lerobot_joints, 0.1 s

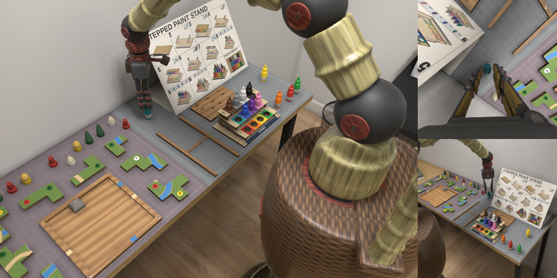R joints 30 44 29 63 1 43 -45, 642 -351 882, 1 0 -100, -25 97 0, 31. Torso joints 317. Base. Camera 229 581 1722, 14 -68 -72, -98 -20 0
{"j1.pos": 30.0, "j2.pos": 44.0, "j3.pos": 29.2, "j4.pos": 63.0, "j5.pos": 0.5, "j6.pos": 43.2, "j7.pos": -45.1, "grip.pos": 23, "t1.pos": 316.6, "forward.pos": 0.0, "left.pos": 0.0, "turn_left.pos": 0.0}

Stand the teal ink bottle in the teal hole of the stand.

{"j1.pos": 29.9, "j2.pos": 45.1, "j3.pos": 29.3, "j4.pos": 62.5, "j5.pos": 0.0, "j6.pos": 42.5, "j7.pos": -44.4, "grip.pos": 10, "t1.pos": 316.6, "forward.pos": 0.1, "left.pos": 0.1, "turn_left.pos": 0.0}
